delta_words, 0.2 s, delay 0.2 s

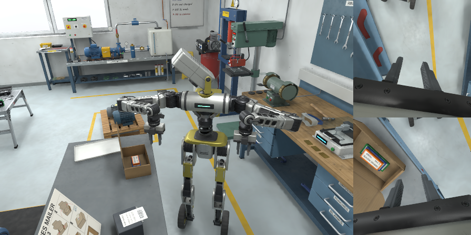R -144 779 1210, 0 100 0, 97 0 -25, 40. L 331 779 1090, 0 100 0, 97 0 -25, 40. Base. Camera 1007, -1 46 89, 100 3 0

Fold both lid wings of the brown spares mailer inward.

R right 1 L right 0 tipaway 0 B541499443
